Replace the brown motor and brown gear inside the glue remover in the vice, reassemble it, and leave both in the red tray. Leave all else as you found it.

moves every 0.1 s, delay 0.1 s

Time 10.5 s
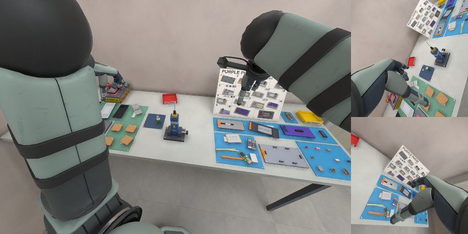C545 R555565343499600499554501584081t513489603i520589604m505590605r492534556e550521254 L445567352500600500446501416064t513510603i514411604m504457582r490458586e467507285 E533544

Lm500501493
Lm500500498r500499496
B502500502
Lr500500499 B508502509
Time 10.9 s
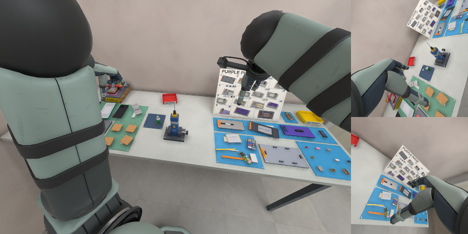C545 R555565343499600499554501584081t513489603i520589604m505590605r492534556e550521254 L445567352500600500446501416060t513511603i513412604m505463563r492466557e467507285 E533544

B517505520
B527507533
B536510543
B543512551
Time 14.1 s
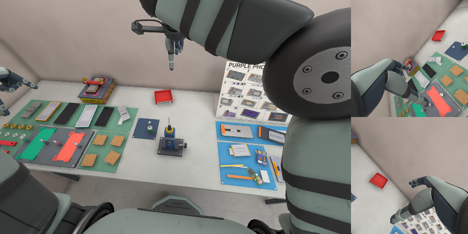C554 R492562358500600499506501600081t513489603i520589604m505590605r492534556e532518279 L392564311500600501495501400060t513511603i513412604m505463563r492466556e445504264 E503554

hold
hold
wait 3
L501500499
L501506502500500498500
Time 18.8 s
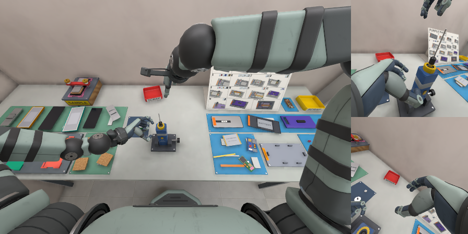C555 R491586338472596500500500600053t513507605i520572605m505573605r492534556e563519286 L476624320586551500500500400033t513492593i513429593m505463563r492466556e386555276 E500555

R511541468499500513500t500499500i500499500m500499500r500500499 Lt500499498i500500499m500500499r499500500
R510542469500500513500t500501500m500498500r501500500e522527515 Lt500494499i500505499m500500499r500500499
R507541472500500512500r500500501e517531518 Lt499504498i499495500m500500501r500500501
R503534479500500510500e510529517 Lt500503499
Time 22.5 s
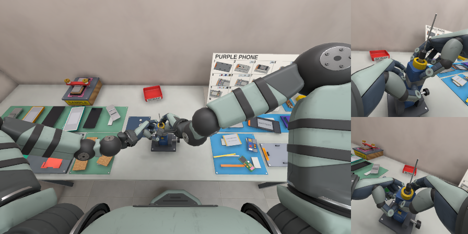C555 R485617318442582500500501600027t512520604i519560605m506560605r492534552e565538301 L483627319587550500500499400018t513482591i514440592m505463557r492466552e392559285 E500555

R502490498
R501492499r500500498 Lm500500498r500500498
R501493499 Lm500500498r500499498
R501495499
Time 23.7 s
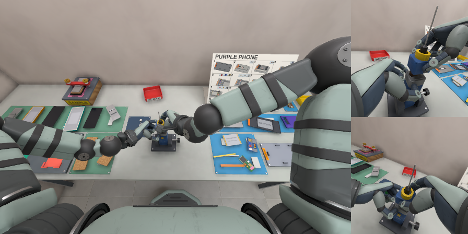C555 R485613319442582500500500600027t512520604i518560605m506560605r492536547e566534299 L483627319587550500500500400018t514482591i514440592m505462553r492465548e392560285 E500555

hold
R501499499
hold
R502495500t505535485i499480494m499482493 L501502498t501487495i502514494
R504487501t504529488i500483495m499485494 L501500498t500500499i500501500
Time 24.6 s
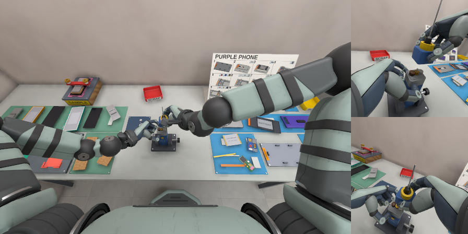C555 R490610323442582500500500600028t513519605i520560606m505560605r492536547e573534297 L483627319587550500500499400020t514483591i514438592m505462553r492465548e392560285 E500555

R530528527500499501500t501519495m500491497e541542503 L490494499501501505500t499505500i499496499
R530533528t501518495i499490498e540545500 L495494499502502510500t498507500i499492499m500501504r500501504
R530536527i499491498 L500493500502503514500i499494499m500500505
R529539526m500492497 L501493500502504517500t500503500m500500505r500501505
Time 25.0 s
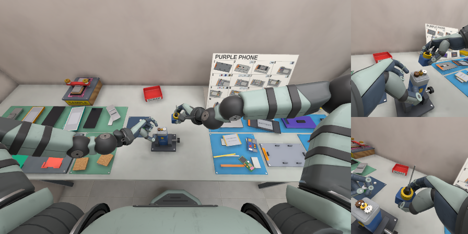C555 R502623335442581499500501600029t513518604i520560605m505560605r492536547e589550298 L480625319581559499498501400028t513488591i513433592m505463555r492465549e391554282 E500555

R527540525t502518496 L500493501502504519500m500500505r500501505
R526540523t502517496m499492498 L500493500502504519500m500501504
R522538519 L501492500503505518500m500501504
R516534514 L502492500503505518500
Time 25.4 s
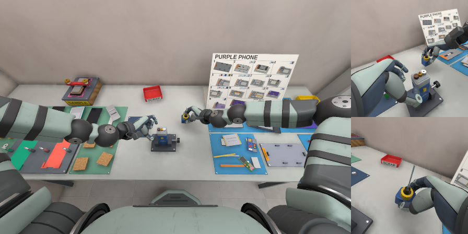C555 R514641346442581499500501600029t513518605i520560605m505560605r492536547e597564296 L479623319561579497491503400030t513490591i513431591m505463561r492466555e401535282 E500555

R509526508 L502493499502504518500t500496500i500503501
R503517503 L501493498502504519500t501493500i501507501
R500509499501500500500 L502493498503504519500t501490500i501510500
R499503498 L504493498503504518500t501489500i501511500
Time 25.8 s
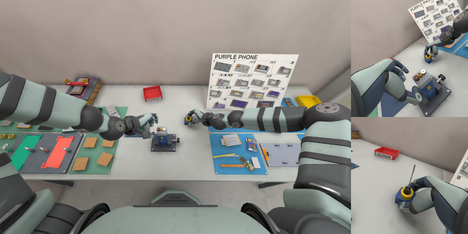C555 R517652350442581499500500600029t513518605i520560605m505560605r492536547e596571297 L478620320537593497484503401024t513486591i513436592m505464562r492466555e420519280 E500555

Rt500509498i500496499m500496499 L505494497502504518500i501505500
Rt499500500i500499500m500500501 L505495498502504518500i501505500
R500502498t499499500i500501500m500501500 L505496498502504517500t500501500i500501499
L505497498502503514500t500504499i501506498m500500499r500500499
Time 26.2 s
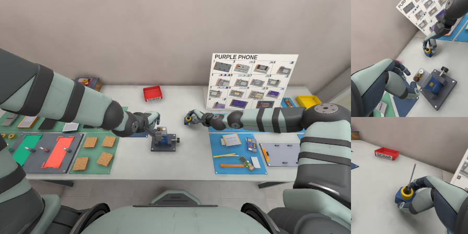C555 R517652350441581500500500600031t513517605i520561605m505561606r492536547e596572298 L480618320510599499477501403010t514476591i515444592m505464562r492466555e442509274 E500555

Rt500499500i500501500m500501499 L503498498501502508500t500503500i500501500m500499500r500500501
Ri500501500m500501500 Lt501498500
Rt500495500i500505500m500505500 Lt500498499i500501500r500500501
Rt499492500i500508500m500510500r500499504 L498500499500500500500t501494498i501505498m500500498r500500498
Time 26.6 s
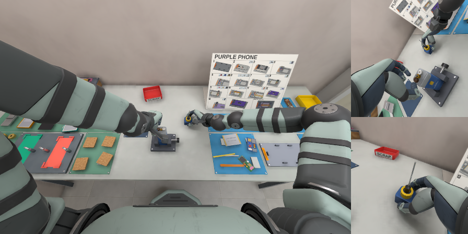C555 R517652350442581500500500600034t513516605i520562605m505562605r492536547e596572298 L480617319500600500475499403011t514478591i515446591m505463562r492467556e452507270 E500555

Ri499508500m500513500 L499500499t500498500i499500500m500501500r500500499
Rm500512500r500499504 Lt500498500i500501500
Rm500508500r500499505 Lt500500501i499497501m500500501r500500501
hold
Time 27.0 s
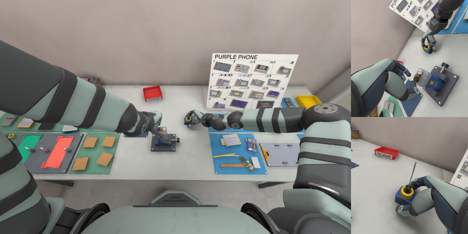C555 R517652350442581500500500600051t512508605i520570606m505574605r492535551e596572297 L480618319499600499475499403007t515475590i515448591m505464562r492467555e453507270 E500555

Rr500499504
R497499500m501500500r500500502 L498500499
Rm500499500
Rm500496501
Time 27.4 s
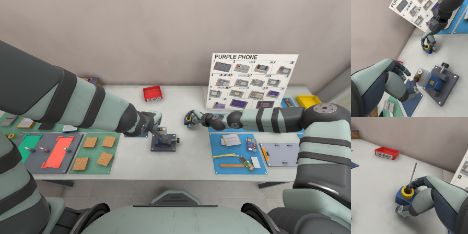C555 R516652350442581500500500600053t512508605i520571606m506576605r492534555e596572298 L480618319499600499475499403008t515475591i515446591m505463562r492466555e453507270 E500555

Rm500495501 L499499499
Rm500496500
R500499499m500496500 L500500499
R504493499e506501496 L501505499501500500500
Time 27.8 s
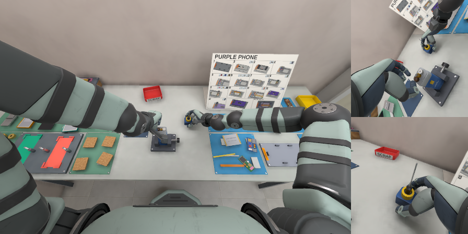C555 R516652350442581500500500600051t512508605i520571606m506572605r492534555e595572298 L480618319500600499475499403008t515475591i515446591m505463562r492466555e452507270 E500555

R509487498t500499500i500501500m499500500e509495493 L501510500502501499500
R511486496501497499500m500501500e510490492 L501512500e502509516
R511486493502493497500e509490492 L500511499500500500500
R513489489504488494500e513490488 L499506499
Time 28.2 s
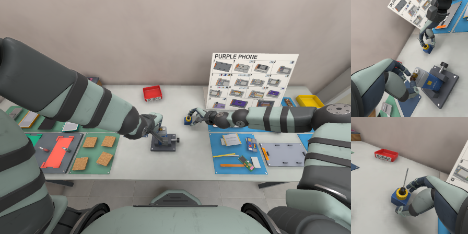C555 R520647349443582499496499600051t512507605i520571606m505571605r492534555e599570295 L481622320500600501474501403008t515475591i515446591m505463562r492466555e454510273 E500555

R516492485505485492500 Lt500498500i500501500
R516491481505484492500 Lt500495500i500504501
R512490479505484492500
R503487478505485492500 Li501505500
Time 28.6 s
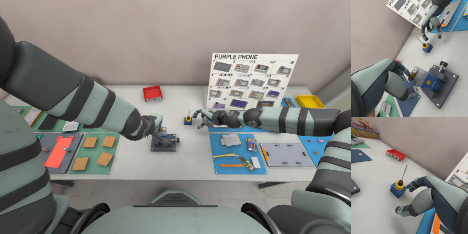C555 R527644342453588494474493596051t512507605i520571606m505571605r492534555e605565289 L480623320500600501474501403004t515472591i515448592m505463562r492466555e454510275 E500555

R495484479504485492500 Li501505500
R490482481504484492500 Lt500503500i500501500
R487481483504484492500 Lt500500498i500502498m500500499r500500499
R486480485505485492500 Lt500497498i500503498m500500497r500500497
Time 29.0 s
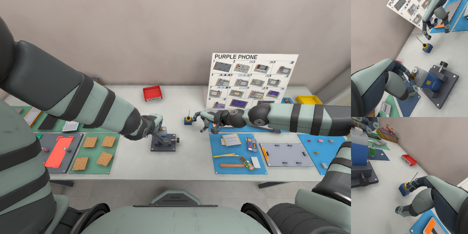C555 R526637334466594490451491587052t512507605i520571606m505571605r492534555e607559285 L480623320500600501474501403003t514472591i515451592m505463562r492466555e454510275 E500555

R486479486505485493500 Lt501497498
R486478486505484492500 Lt501497499i501504499m500500497
R487478486505484492500 Lm500500497r500500498
R487477487505485492500e489482502 Lt500497499r500500498
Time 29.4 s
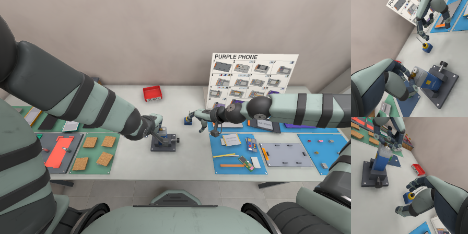C555 R520628328480598492431492572052t512507605i520571606m505571605r492534555e603550286 L480623320500600501474501403002t515471590i515451591m505463559r492466553e454510275 E500555

R487477487504485492500 L499497499m500500497r500500498
R489477487504484492500 L499494499r500500498
R490477487505485493500 L499490498i500504498m500500498r500499498
R491481488504488494500 L499489498m500499498
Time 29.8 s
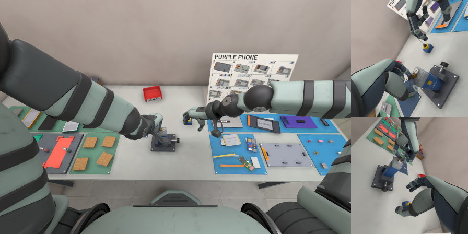C555 R516618322493600495415496553052t512507605i520571606m505571605r492534555e599541285 L480621320500600501474501403001t515471590i516452592m505463556r492466550e454510274 E500555

R494486491503491495500 L500490498
R496492496502494497500 L500493500
Li501504498r500499499
hold
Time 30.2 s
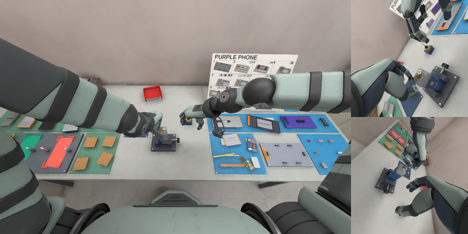C555 R514614320499600499409500542052t512507605i520571606m505571605r492534555e595535285 L481618320500600501474501403002t515471590i515452592m505462554r492465549e453508271 E500555

hold
L497497506
R499499498 L495494516501501500500
L492498529502501499500
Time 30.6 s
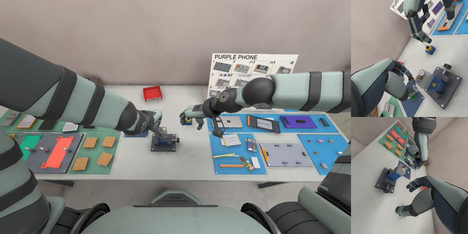C555 R514614320499600499409500542052t512507605i520571606m505571605r492534555e595535285 L480617322500600501474501403002t515472590i516452591m505462554r492465548e451508271 E500555

L489504539503501499500
L487509546503501499500
L487511549503501499500
L487513550503501499500
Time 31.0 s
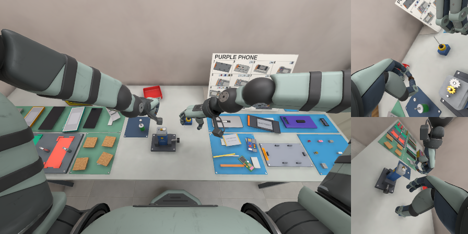C555 R514614320499600499410500543052t512507605i520571606m505571605r492534555e595535284 L475620340501600505472505404002t515472590i516452591m505462554r492465548e445513280 E500555

R500499498 L487514550503501499500
L487515548503502499500
L487516549503502498500
L487517549504501498500
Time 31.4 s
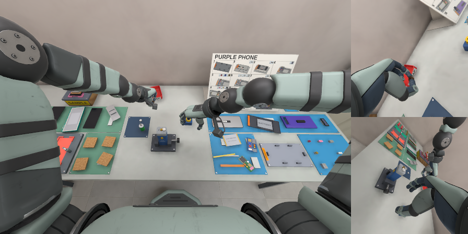C555 R514614320499600499409500543052t512507605i520571606m505571605r492534555e595535284 L470626363503600508470509405002t515472590i516452591m505462554r492465548e440525293 E500555

L487518549504501499500
L487519548503501499500
L488520547503501499500
L488520545504501499500
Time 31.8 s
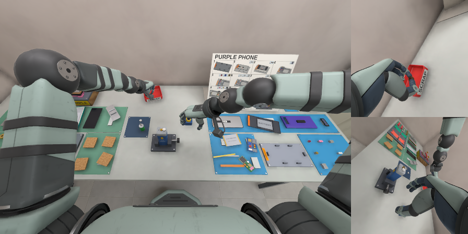C555 R514614320499600499410500543052t512507605i520571606m505571605r492534555e595535284 L464635385504599512468513406002t515472590i516452591m505462554r492465548e438542303 E500555

L488522543504501499500
L491521533
L494517521502500499500
L497508509
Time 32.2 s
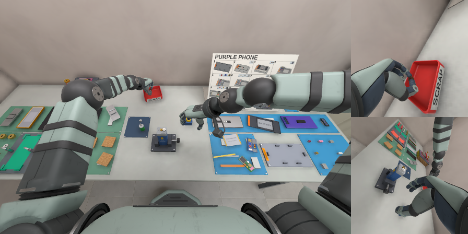C555 R514614319499600499410500543052t512507605i520571606m505571605r492534555e595535284 L460645401506599515467516407002t515472590i516452591m505462554r492465548e439564310 E500555

L499502501
L500498499501500500500
L500499498501500500500
L500499498
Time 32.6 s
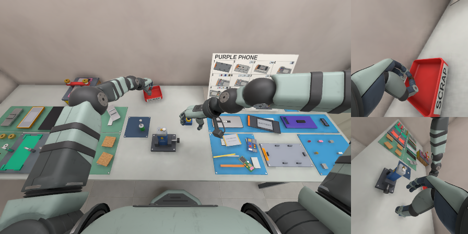C555 R514613319499600499409500543052t512507605i520571606m505571605r492534555e595535284 L460646403506598517467518407002t515472590i516452591m505462554r492465548e439570311 E500555

hold
L500500499
L501506499
L502512498
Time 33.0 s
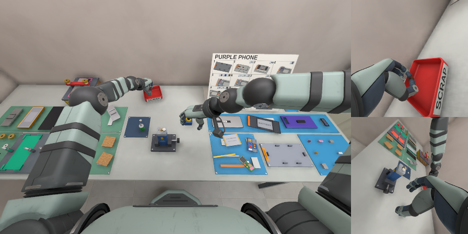C555 R514614320499600499410500543052t512507605i520571606m505571605r492534555e595535284 L460647404506598517467518407002t515472590i516452591m505462554r492465548e439570310 E500555

L502514498
L502513499
L501511499
L500509498
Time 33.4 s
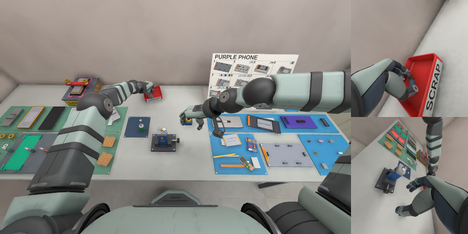C555 R514614319499600499410500543052t512507605i520571606m505571605r492534555e595535284 L461653404506598517467518407002t515472590i516452591m505462554r492465548e441576310 E500555

hold
Lt500498499i500503498
Lt500499500i500501500
Lt500501500i500499500
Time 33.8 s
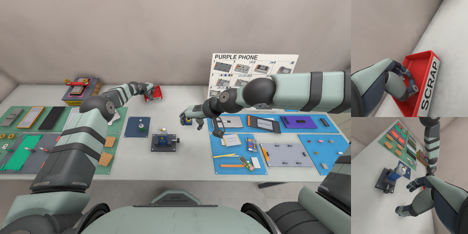C555 R514614319499600499409500543052t512507605i520571606m505571605r492534555e595535284 L461655404506598517467518407002t515472590i515452591m505462554r492465548e441579310 E500555

hold
Lt500501500i500499500
Lt500501500i500499500
Lt500503500i500497500
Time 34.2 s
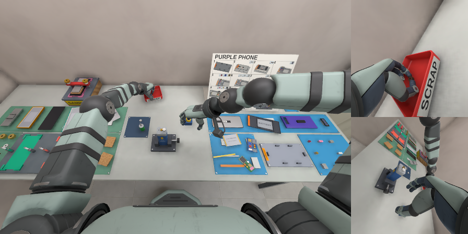C555 R514614319499600499409500543052t512507605i520571606m505571605r492534555e595535284 L461655404506598517467518407004t515473590i515450592m505462554r492465548e441579310 E500555

Lt500503500i500497500
Li500496500m500501502r500501502
Li499497500m500501504r500501504
Lm500501504
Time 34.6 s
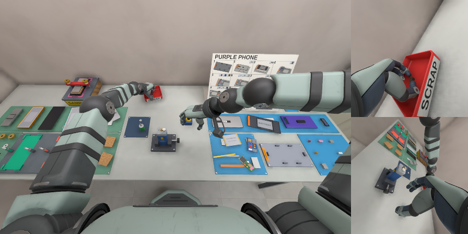C555 R514614319499600499409500543052t512507605i520571606m505571605r492534555e595535284 L461655404506598517467518407008t514476590i515447592m505463555r492465549e441579310 E500555

Lm500500503
hold
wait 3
L500499497
hold
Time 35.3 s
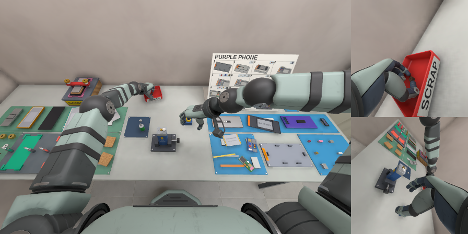C555 R514614320499600499409500543052t512507605i520571606m505571605r492534555e595535284 L461655404506598517467518407009t515476590i514445592m505463559r492466552e441579310 E500555

Lt500500501
hold
L500499498
L500498498t500499500
L500491498
L500484498m500500501r500500501
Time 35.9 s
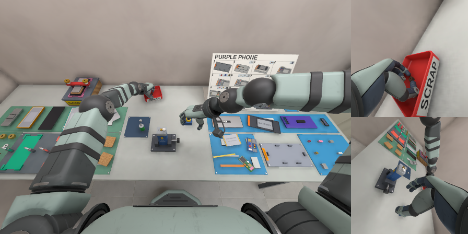C555 R514614320499600499409500543052t512507605i520571606m505571605r492534555e595535284 L461655403506598517467518407009t515475591i514445592m505463559r492466552e441578311 E500555

L500480496500501500500m500500502r500501502
L499480493t500501500m500500503r500501502
L497483485499502501500r500500502
L495487475497504502500m500500502
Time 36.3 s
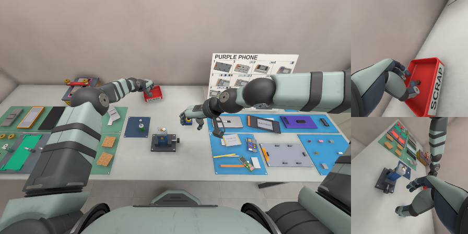C555 R514614319499600499409500543052t512507605i520571606m505571605r492534555e595535284 L461647402506598517466518408008t515475590i514445592m505463560r492466554e440569310 E500555

L493490464496506502500r500500501
L491493455496507502500
L490496451496507501500
L490500449496507502500e483475488
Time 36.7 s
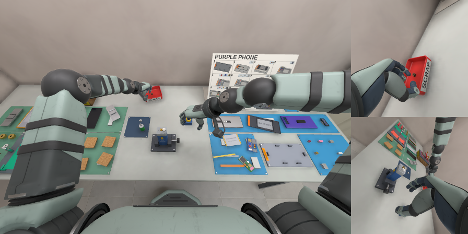C555 R514614319499600499409500543052t512507605i520571606m505571605r492534555e595535284 L458643388504599512458513410009t515476590i514445592m505463562r492466555e435553307 E500555

L490504450495507502500e485480489
L491506451495507502500e488484490
L491508454496507502500
L492511459496507502500
